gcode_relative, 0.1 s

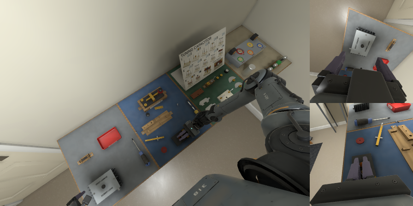R 201 -234 41, 0 81 -58, 100 0 0, 12. L 221 325 219, 11 -9 -99, 99 14 10, 94. Base. Head -36 69. Camera 205 -33 956, 29 -22 -93, -59 -81 0

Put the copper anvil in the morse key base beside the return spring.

T1 G91 G1 X0.1 Y0.0 Z-3.0 A0.0 B0.0 C0.0 S0.0
